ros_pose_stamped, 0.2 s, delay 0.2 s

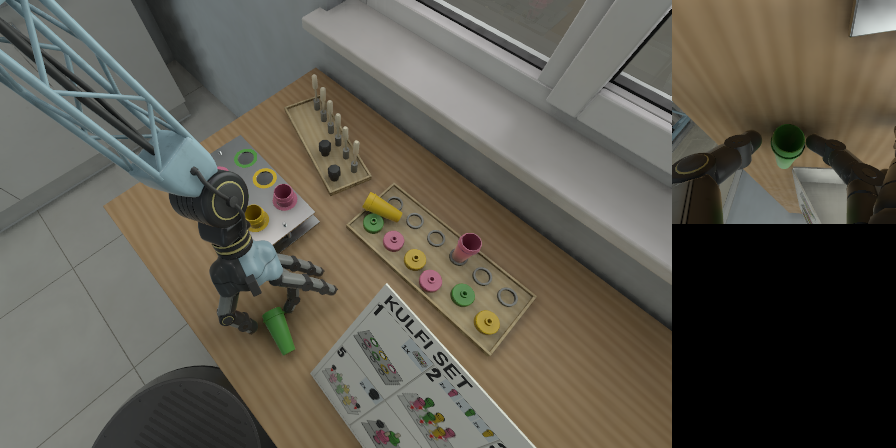R 481 -169 31, -31 -34 -89, 81 -58 -6, 54, tips 0 -39 176, 30 124 157, 0 38 178, -30 124 157. Base. Camera 422 -352 689, 39 20 -90, 43 -90 -2
pose: {position: {x: 0.4812, y: -0.1687, z: 0.0305}, orientation: {x: 0.860, y: 0.452, z: -0.222, w: 0.079}}
gripper: {position: 0.0537}
thumb: {thumb_x: 0.0000, thumb_y: -0.0394, thumb_z: 0.1760}
index: {index_x: 0.0303, index_y: 0.1243, index_z: 0.1568}
middle: {middle_x: 0.0000, middle_y: 0.0375, middle_z: 0.1781}
ring: {ring_x: -0.0303, ring_y: 0.1243, ring_z: 0.1568}
base: {forward: 0.0000, left: 0.0000, turn_left: 0.000}

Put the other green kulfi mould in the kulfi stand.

pose: {position: {x: 0.4832, y: -0.1671, z: 0.0299}, orientation: {x: 0.848, y: 0.449, z: -0.265, w: 0.099}}
gripper: {position: 0.0543}
thumb: {thumb_x: 0.0000, thumb_y: -0.0396, thumb_z: 0.1760}
index: {index_x: 0.0303, index_y: 0.1240, index_z: 0.1574}
middle: {middle_x: 0.0000, middle_y: 0.0386, middle_z: 0.1779}
ring: {ring_x: -0.0303, ring_y: 0.1239, ring_z: 0.1574}
